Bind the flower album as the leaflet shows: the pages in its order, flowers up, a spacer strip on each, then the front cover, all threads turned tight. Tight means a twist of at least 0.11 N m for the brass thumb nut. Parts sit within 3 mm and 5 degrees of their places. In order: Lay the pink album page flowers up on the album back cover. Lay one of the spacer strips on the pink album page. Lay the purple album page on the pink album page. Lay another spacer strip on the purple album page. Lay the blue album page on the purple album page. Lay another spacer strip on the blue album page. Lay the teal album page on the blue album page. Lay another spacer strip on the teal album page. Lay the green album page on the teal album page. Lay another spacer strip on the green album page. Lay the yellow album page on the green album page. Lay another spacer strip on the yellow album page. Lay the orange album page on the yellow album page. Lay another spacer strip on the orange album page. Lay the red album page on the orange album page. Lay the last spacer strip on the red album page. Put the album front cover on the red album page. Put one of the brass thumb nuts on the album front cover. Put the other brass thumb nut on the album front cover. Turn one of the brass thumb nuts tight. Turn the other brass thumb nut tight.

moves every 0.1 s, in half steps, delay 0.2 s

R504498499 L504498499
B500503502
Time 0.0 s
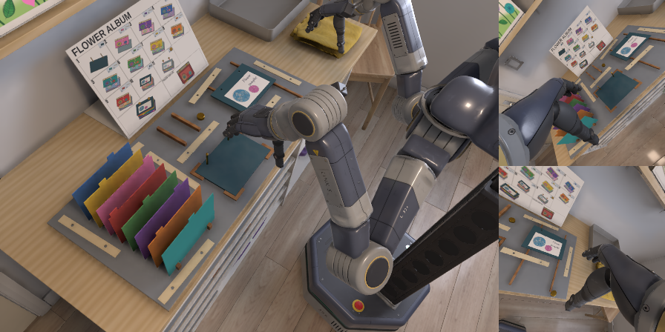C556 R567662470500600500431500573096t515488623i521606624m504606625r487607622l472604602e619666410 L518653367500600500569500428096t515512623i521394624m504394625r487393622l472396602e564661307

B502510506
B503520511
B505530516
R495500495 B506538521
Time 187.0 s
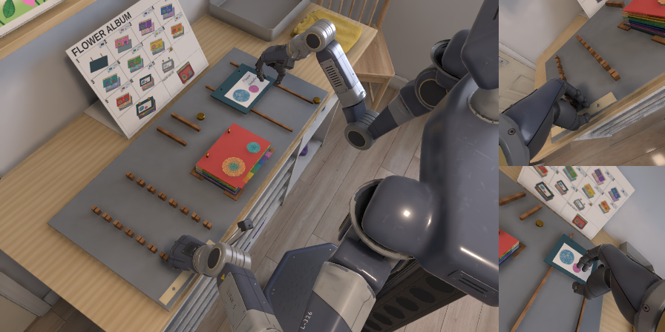C556 R532701466500600500416500554029t515524624i523569625m507569625r490540566l478539559e600701421 L483725329500600501582501442011t515469625i524447626m506439625r490459566l479461559e521635246

Li499503499r500500497l501500497
Lr500500497l501500498
Ll500500498
L502502499r500500497l500500498
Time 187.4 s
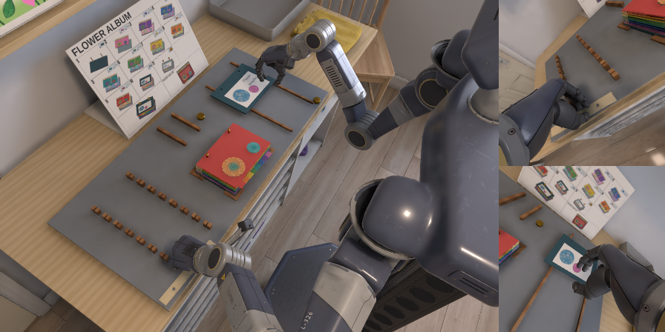C556 R532701466500600500416500554029t515524624i523569625m507569625r490540566l478539559e600701421 L483725329500600501582500442007t515467624i524446625m506443624r490459562l479461556e521635246

L502500499
L502488499r500499498l500499498
L501472502
L505456516498500501500t500496499i499503499m500502500l500499499
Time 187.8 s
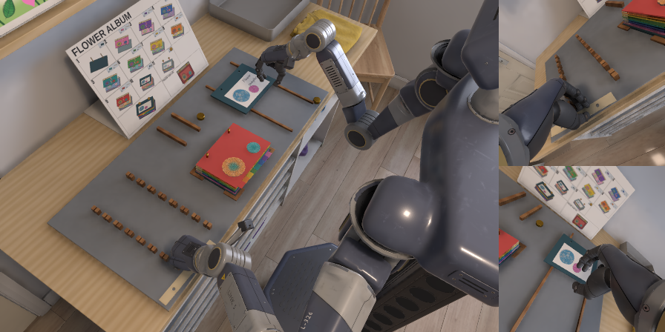C556 R532701466500600500416500554029t515524624i523569625m507569625r490540566l478539559e600701421 L483724329500600501582500443006t515465624i524447626m506443624r490459559l479461554e521635246

L508446532497500499500r499499499l500499499
L510446553498500497500t500500502i501500501m500503501r500501508l500501507e453460541
R503500501 L508468542m500503501e464480532
L504490518t500498501m500504501e483494515
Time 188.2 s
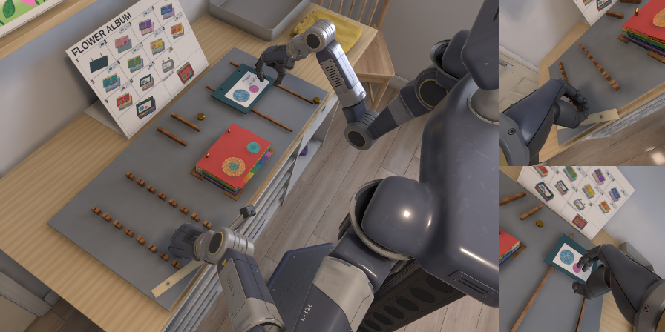C556 R532701466500600500416500554029t515524624i523569625m507569625r490540566l478539559e600701421 L484715334501600499582499443000t515461623i523450625m506445624r490458558l478460553e518628249

Lt500497500m500501500
Lt500495498i499503499m500502499r500500499l501500500
Lt501492497i499504498m500503498r500500497l501500497e502510499
Lt500494498i499503499e510530489
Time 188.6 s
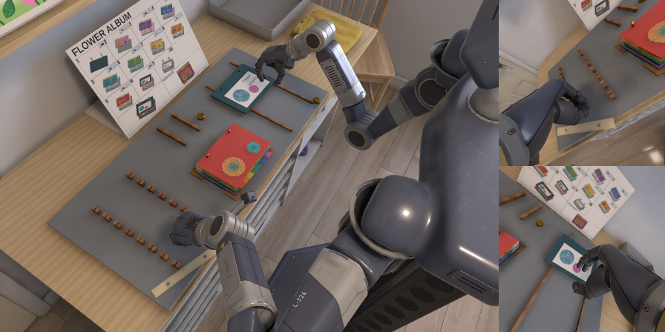C556 R532701466500600500416500554029t515524624i523569625m507569625r490540566l478539559e600701421 L484712338501600499582498443000t515460625i524449626m506448625r490460566l478461560e513625253

L501498502t500497499i499502499m500501499r500500497e517550482
Lm500501500r500500497l500499498e522560482
Lr500499498e525566484
Le528568487
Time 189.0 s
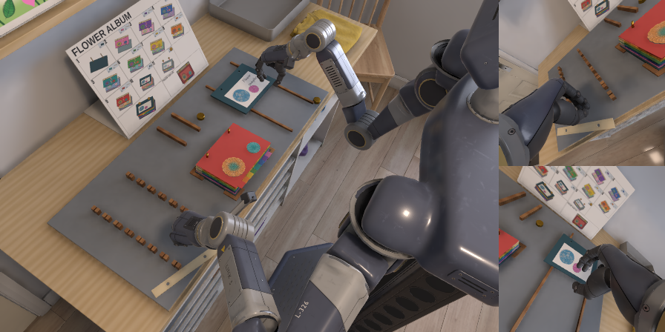C556 R532701466500600500416500554029t515524624i523569625m507569625r490540566l478539559e600701421 L484712338502600499582498443000t515458624i524450625m507449624r490460562l479461557e516631250

Le527562490
L500498493500504500500t500501500i500498500m500497500
L500494486500508500500t500510501i502489501m500489501r499500502l500500502e516492488
L499494475501516502500t500516501i501483501m500485500r499499503l500501504
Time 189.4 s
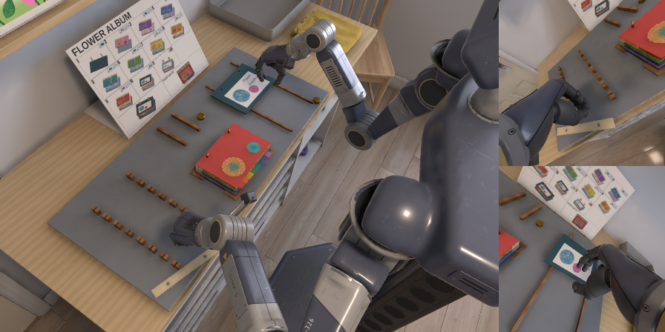C556 R532701466500600500416500554029t515524624i523569625m507569625r490540566l478539559e600701421 L485712338502600499582498442000t515459624i524450625m507449625r491459561l479460555e522645247

L496496467501522502500t500515500i500484500m500486500r500499503l500501504
L496502463501524502500r500500502
L497508464501524502500
L498512471501518502500r500501501
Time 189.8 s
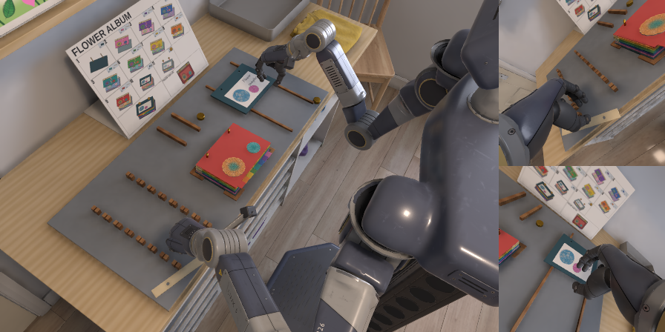C556 R532701466500600500416500554029t515524624i523569625m507569625r490540566l478539559e600701421 L483711332501600499573499432026t515474624i524433626m507433625r490458564l479461559e527639243

L497512480501512502500
L498508489r500501501
L502502496500502500500
hold
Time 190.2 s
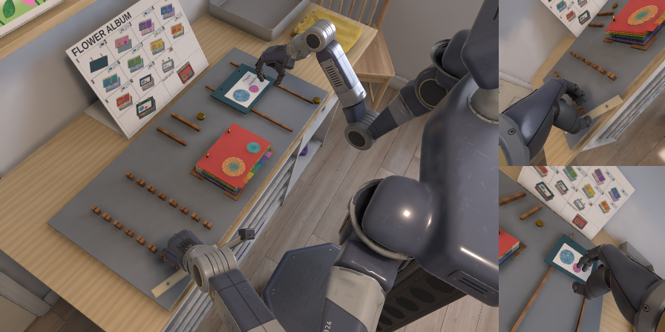C556 R532701466500600500416500554029t515524624i523569625m507569625r490540566l478539559e600701421 L482714326499600500564500423031t515476624i524431625m507431625r490459565l479461560e529630242

L503498501
L503500501
L503512501
L503524501
L502532499500498500500
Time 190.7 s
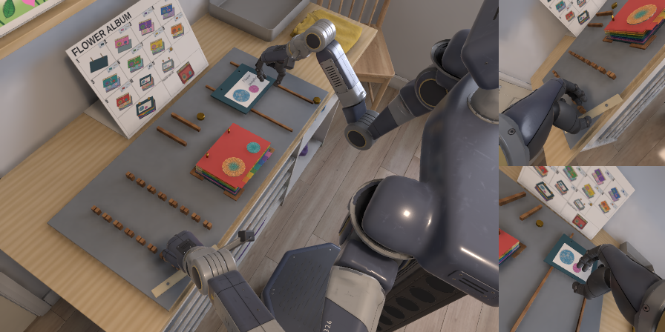C556 R532701466500600500416500554029t515524624i523569625m507569625r490540566l478539559e600701421 L482714326500600500564500423031t515476624i524431625m507431625r490460566l479461560e529630242

L502536499
L503534501
L503528501
L503514501
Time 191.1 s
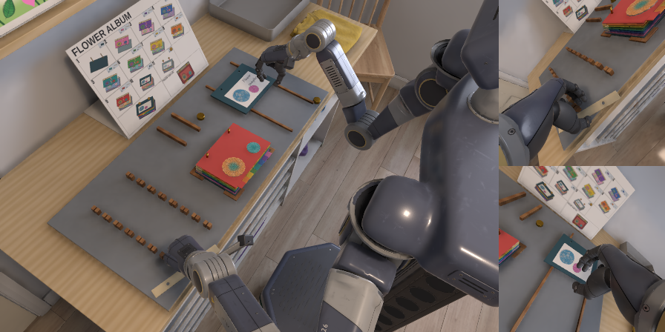C556 R532701466500600500416500554029t515524624i523569625m507569625r490540566l478539559e600701421 L482721326500600500564500424031t515476624i524431625m507431625r490460566l479461560e529637242

L502504499
hold
hold
Lt500497500i500503500m500503500
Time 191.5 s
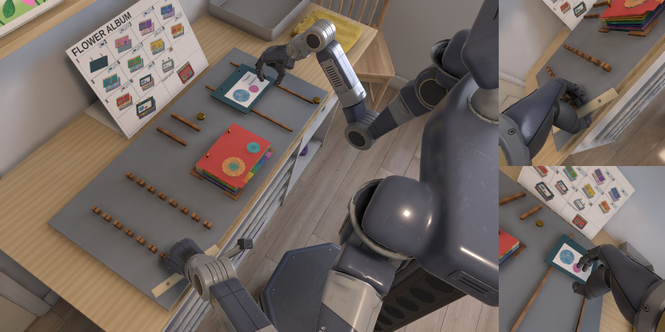C556 R532701466500600500416500554029t515524624i523569625m507569625r490540566l478539559e600701421 L483725326500600500564500423031t515476624i524431625m507431625r490460566l479461560e529641242

Lt500496500i500505500m500505500
Lt500496500
Lt500496500i499506500m500505500
Lt500497500i499507499m500505500
Lt500497500i499507499m500505500
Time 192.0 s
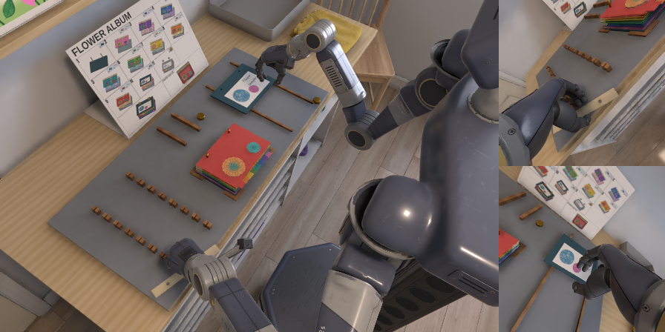C556 R532701466500600500416500554029t515524624i523569625m507569625r490540566l478539559e600701421 L482725327499600500564501424024t515473624i524432626m507435625r490460566l479461560e529641242

Lt500497500i500507499m500505500
Lt500497500i500505500m499500500
Lt500502500i500504500
Lt500499500i499500500m500501500
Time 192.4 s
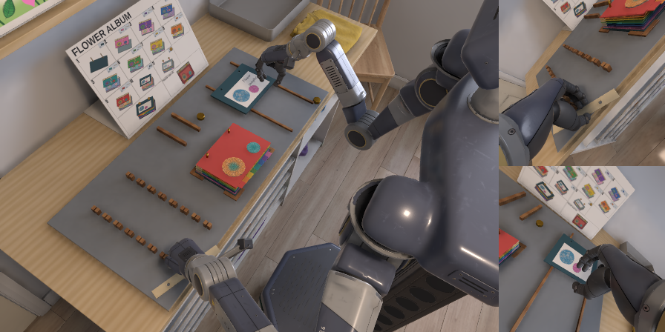C556 R532701466500600500416500554029t515524624i523569625m507569625r490540566l478539559e600701421 L482725326499600500564501424015t515469624i524439625m507440625r490460566l479461560e530641242

Lt500495499i500502499m500504499r500500499l500500499
Lt501492498m500505498r500500497l501500497
Li500503499
Lr500500497l501499497
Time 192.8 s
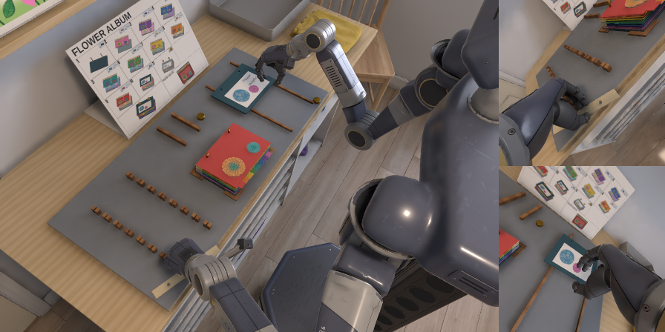C556 R532701466500600500416500554029t515524624i523569625m507569625r490540566l478539559e600701421 L482725326500600500564500424012t515467624i524441625m506440625r490460565l478461559e529641242

Lr500500497
Ll500500498
Lr500500497l500500498
hold
L503500498
